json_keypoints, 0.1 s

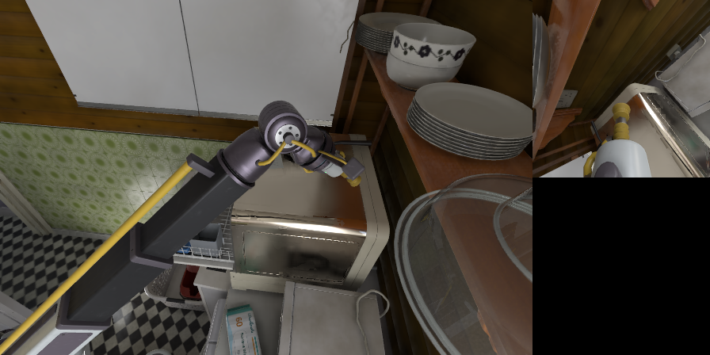R 829 -229 1651, 67 -38 -64, -74 -37 -56, 40. Camera 482 -441 2006, 40 60 -69, 84 -54 2
{"arm": {"points": [748.6, -183.1, 1727.8, 851.3, -217.5, 1668.1, 806.9, -239.8, 1634.5]}}

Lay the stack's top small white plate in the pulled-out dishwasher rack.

{"arm": {"points": [749.6, -183.7, 1785.8, 854.3, -214.2, 1727.4, 811.0, -230.4, 1689.1]}}
